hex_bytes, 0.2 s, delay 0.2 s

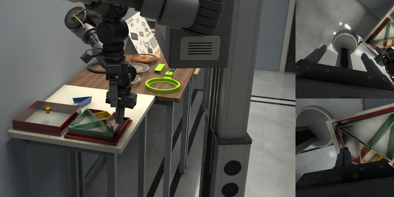R -94 752 1544, -10 99 3, -96 -10 25, 2. L -97 537 1281, 0 100 0, -10 0 99, 110. Camera 821, 1 39 92, 100 -2 0

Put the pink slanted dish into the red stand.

8077EC861800800800FFE800800800800800800000
